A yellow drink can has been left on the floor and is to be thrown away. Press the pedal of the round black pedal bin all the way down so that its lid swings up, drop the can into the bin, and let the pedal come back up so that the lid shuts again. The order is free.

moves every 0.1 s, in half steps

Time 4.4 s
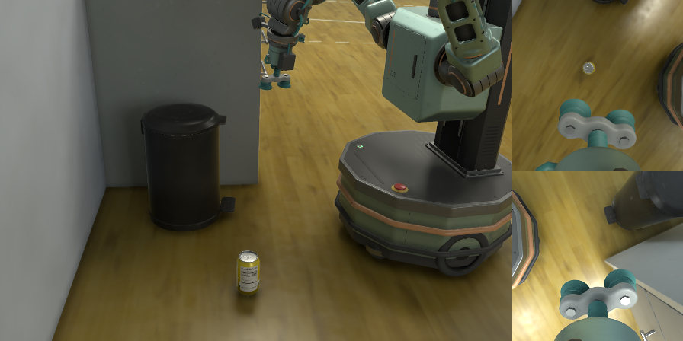C526 R532601697479596481402480509040e577549768 L511595551491598517592502539040e590523534

hold
R497504497 L499506499
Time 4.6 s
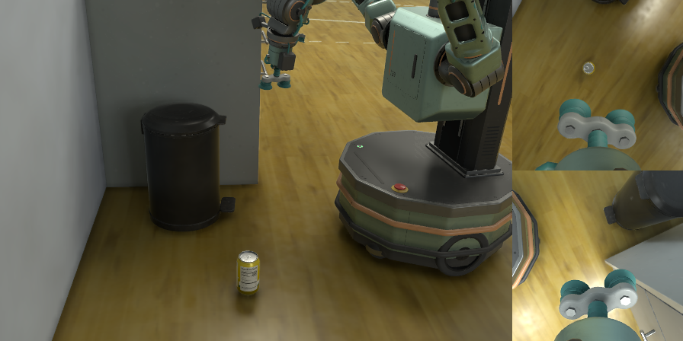C526 R532601697479596481402480509040e577549768 L511595551491598517592502539040e590523534

R493512493500502500500 L497514500
R486526486499506499500 L493528501
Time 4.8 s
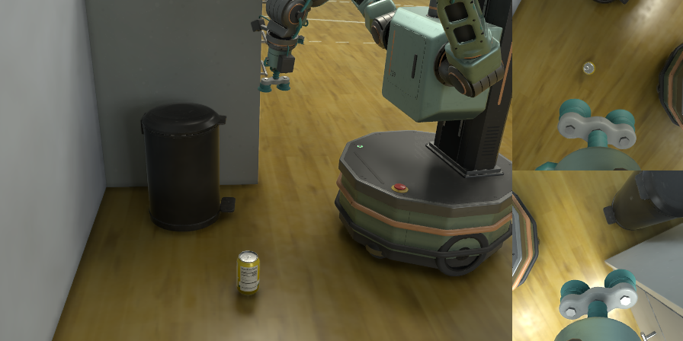C526 R530603696479596481402480511040e576549767 L510597551491598517592502539040e589524533

R479540475499508499500 L487544501499500499500
R470556468497510497500 L480564502496500498500
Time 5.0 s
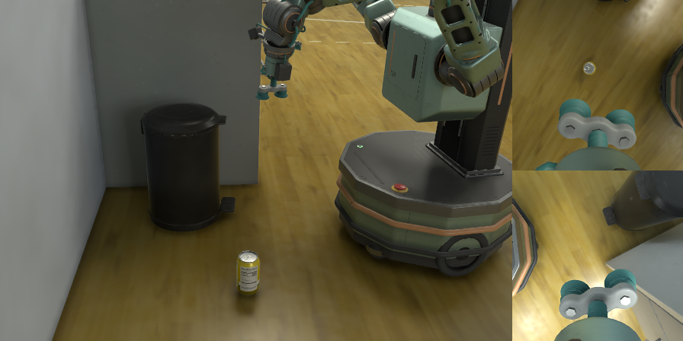C526 R528608693479596482403481514040e573548765 L509603551492598516592502539040e587526533

R461570459494514497500 L477580502496500498500
R457578455492518500500 L476590504496500498500
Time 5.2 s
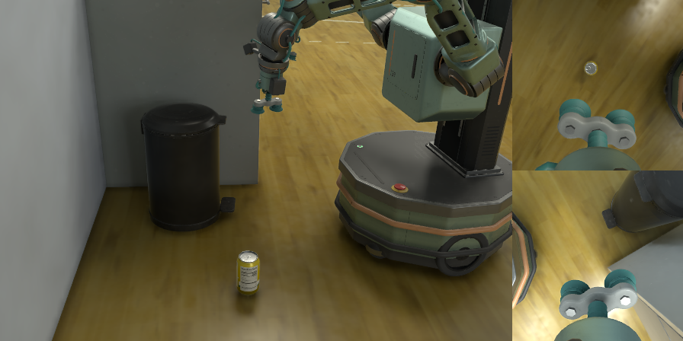C526 R523617688479596481403483520040e567548761 L506612552492599514592502539040e582530533

R459578454489520503500 L474592502496500498500
R460580455484522507500 L473592504496500498500
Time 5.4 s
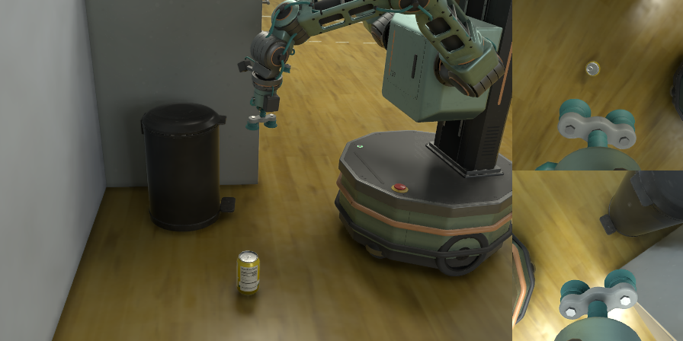C526 R519625683477595478406483528040e560549757 L503622552493599513592501539040e576535534

R461584459480522508500 L474592502494500497500
R463586464477522511500e456560495 L476592504494500497500
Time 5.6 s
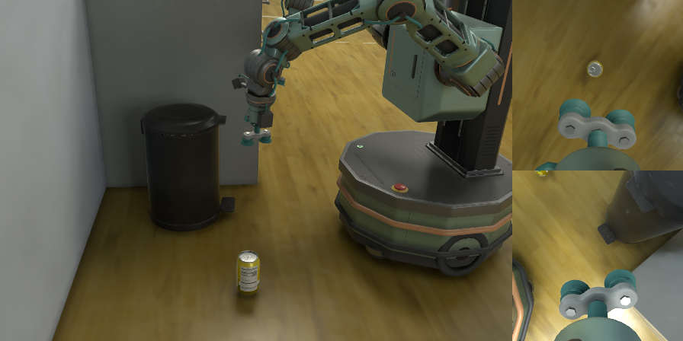C526 R515635678472592474409483537040e555553755 L500633552495599511592500539040e570540535

R464588468477522511500 L477592502494500497500
R468592472474522511500 L479594504494500500500
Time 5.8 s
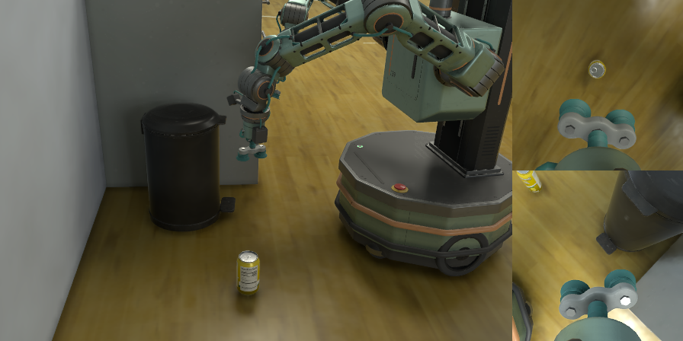C526 R511645675466589468413483546040e550560754 L498643552496600508592500539040e565547537

R471594478473520509500 L480594502494500500500
R475596482473520509500 L483592502494500497500
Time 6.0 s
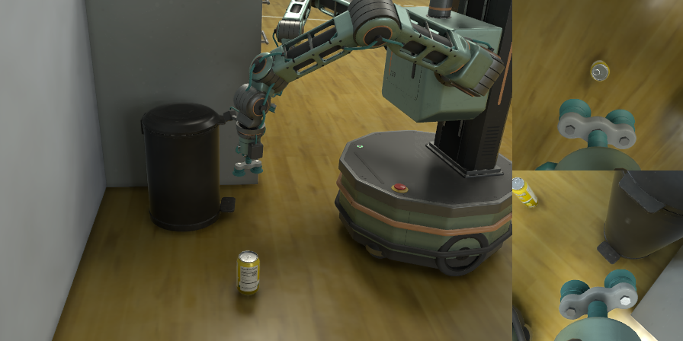C526 R508655672461584463417486554040e547568754 L496654553497600506592500539040e560554539

R478598488473520509500 L486594502494500497500
R482600495473518509500 L489596503496500498500
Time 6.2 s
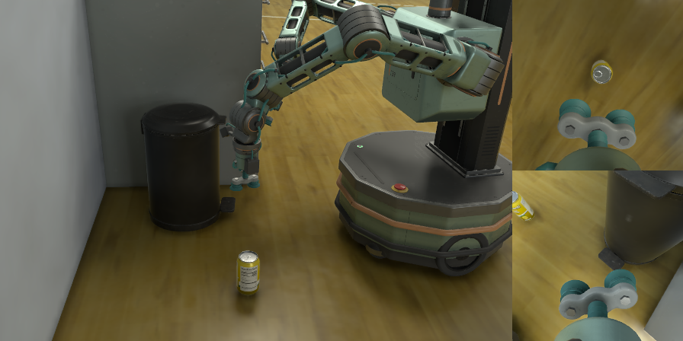C526 R506666671456579458422489561040e545577755 L494664553499600504592500539040e556561542

R484600501474516508500 L489596503494500500500
R489598505476514506500 L493594501494500500500
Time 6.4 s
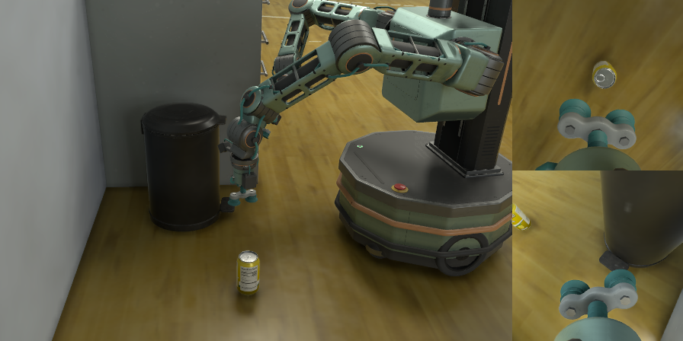C526 R505677671452574454426494567040e544587756 L493675553499600502592500539040e552570544

R491598511479514507500e508588506 L496592501496500498500
R495590513481510507500e506580497 L497582500
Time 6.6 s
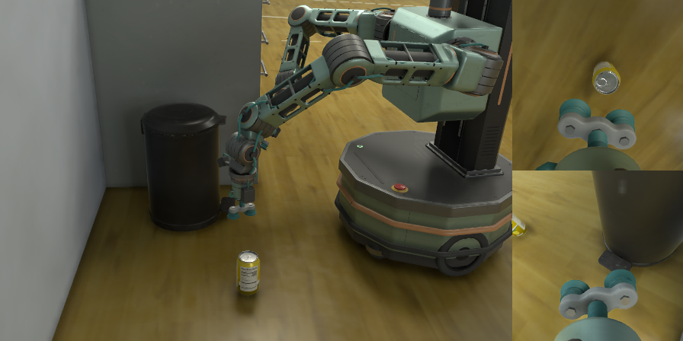C526 R504688672448570451429498571040e545596756 L493685553500600501592499539040e550578547

R498576513487506504500e500562489 L499568501497500500500
R500554511 L500548500
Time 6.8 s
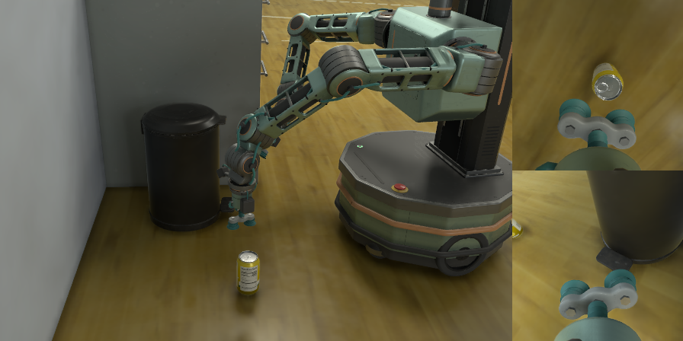C526 R504696673447568449430500572040e545603754 L492692553500600500592500539040e549585549

R500534508497502503500 L500532500
R500516503 L499516499
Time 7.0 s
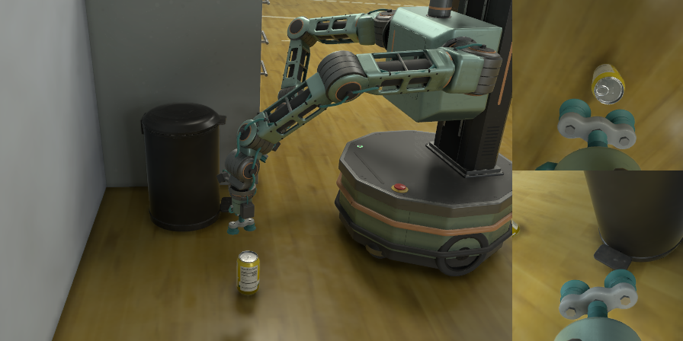C526 R504699674446567449431500572040e545606754 L492695553500600500592500539040e548588550

R500506500500500500500
hold
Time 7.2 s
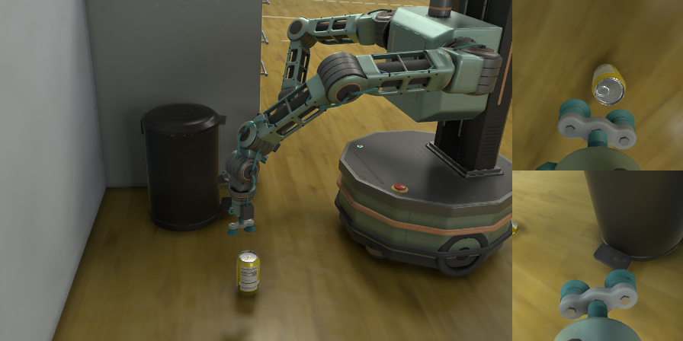C526 R504699674446567449431500572040e544607753 L492695553500600500592500539040e548589550

hold
R500500500 L500500500
R494506497 L500508500
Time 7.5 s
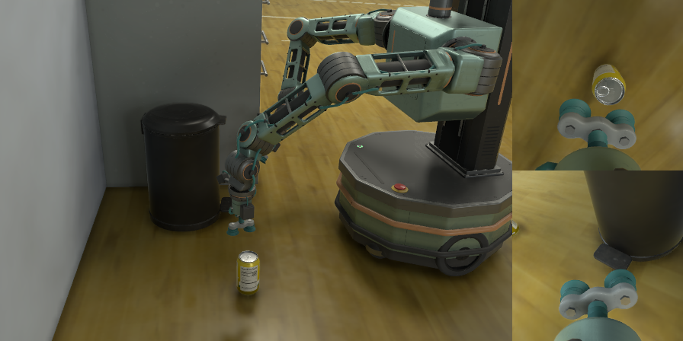C526 R504699674446567449431500572040e544606753 L492695553500600500592500539040e548589550

R490514493 L500522500
R482524484 L499544499
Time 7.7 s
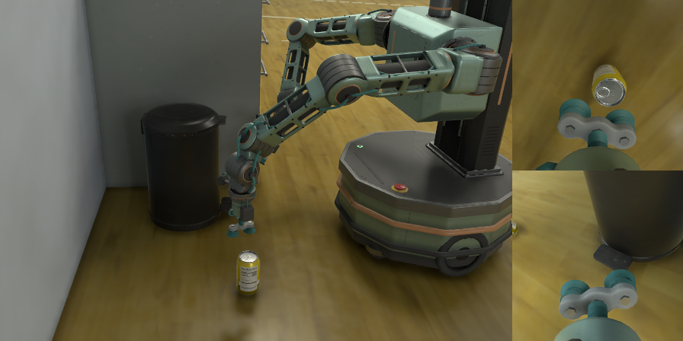C526 R503701673446567449431500572040e543607752 L492698553500600500592500539040e548591550

R471536475 L497560497
R461550468 L499568499
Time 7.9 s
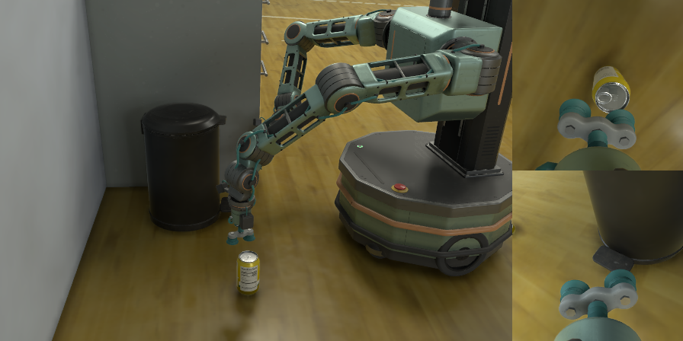C526 R500705671446567449431500572040e541610748 L492704553500600500592500539040e548597552

R456560462500502500500 L500564500
R452564458 L500550500
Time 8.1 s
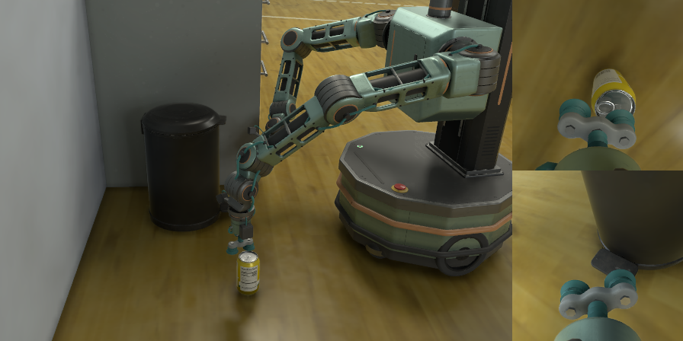C526 R495711666446567449431500572040e537615741 L492711553500600500592500539040e549605554

R452564458 L500536500500500500460
R458562465 L500524500
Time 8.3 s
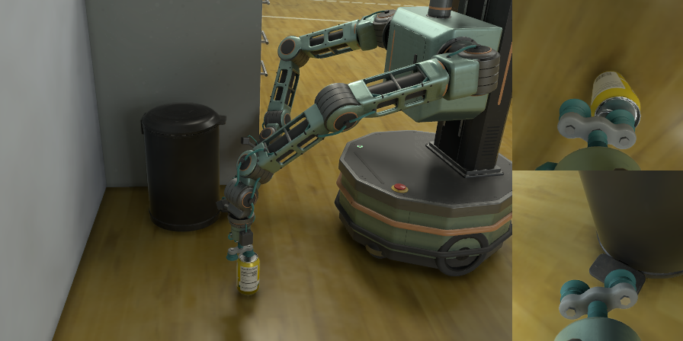C526 R490719662446567449431500573040e535621732 L492716553500600500592500539040e549610556

R468558472500502500500 L500518500
R478546482
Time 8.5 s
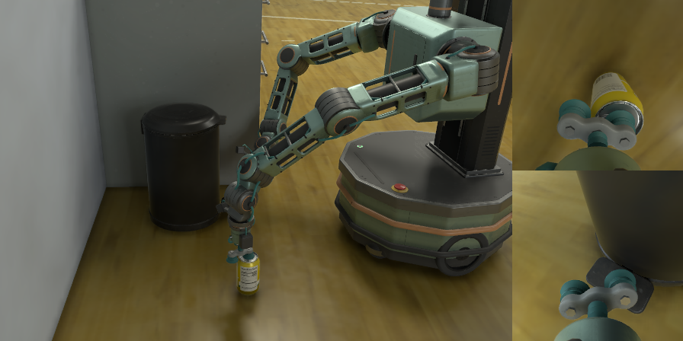C526 R486725658446567449431500573040e535626726 L492718553500600500592500539000e550612557

R489536491 L500504500
R493526496
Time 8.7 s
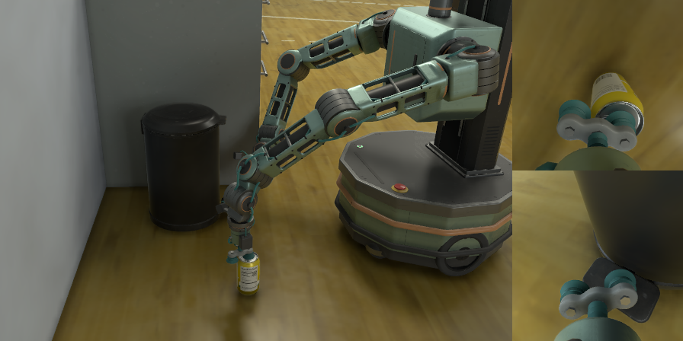C526 R484730657446567449432500573040e535630722 L492718553501600501592498539000e550613557

R497518497
hold
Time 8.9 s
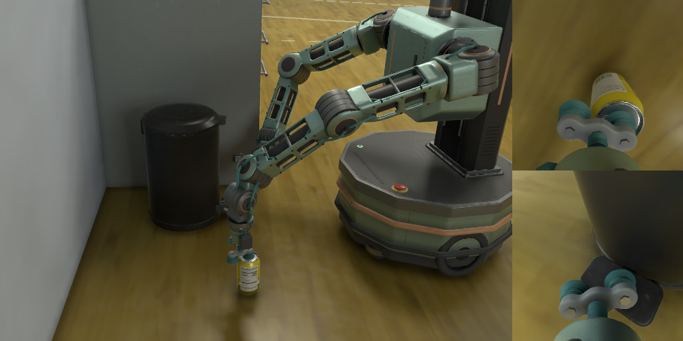C526 R484732657446567449432500573040e535632721 L492718553502600501592498539000e550613557

hold
R500500500
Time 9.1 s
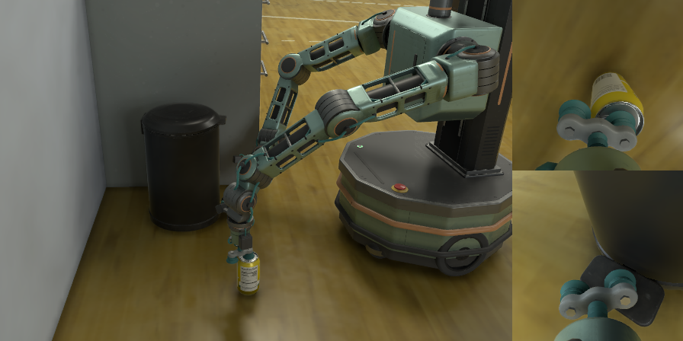C526 R484732657446567449432500573040e535632721 L492718553502600501592498539000e550613557

hold
L499502501
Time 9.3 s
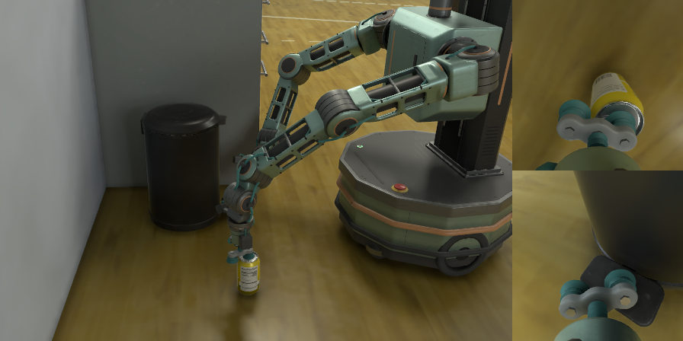C526 R484732657446567449432500573040e535632721 L492718553502600501592498539000e550613557

R500506500 L499496501
R499512499 L499486499
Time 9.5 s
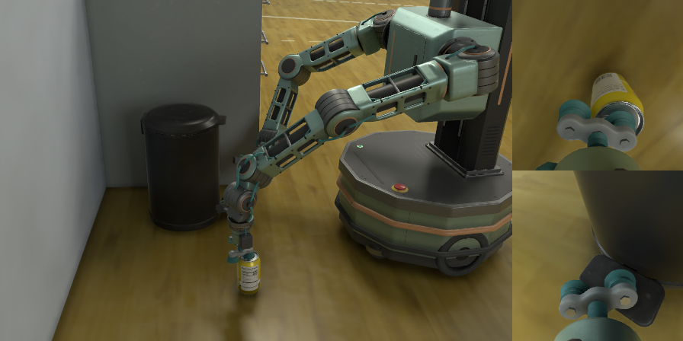C526 R484733657446567449432500573040e536632720 L492717553502600501592497539000e550613557

R499516499 L497466497
R500518500 L496448501500498508500
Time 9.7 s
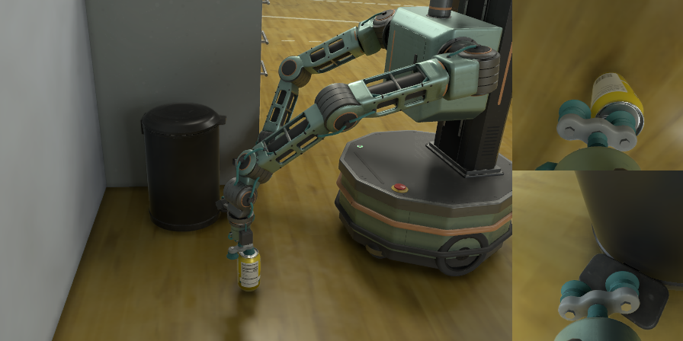C526 R484734656446567449432500573040e536634719 L492713553502600501592498539000e549609556

R500522503 L494428506503494511500
R500522503 L491412511508490514500
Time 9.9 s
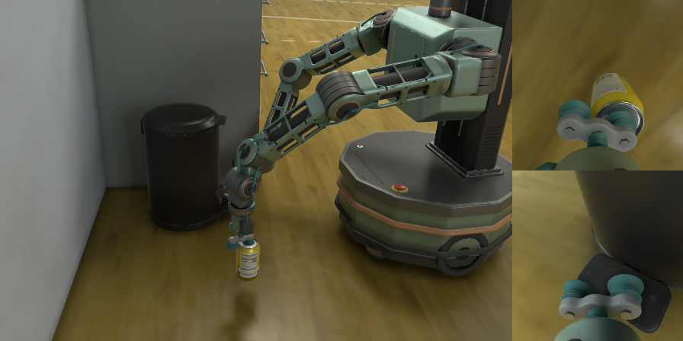C526 R483736656445566449432499573040e536635718 L492704554498600503591500542000e549600551

R504526504 L490406521511488517500
R506532506 L485406531512486519500
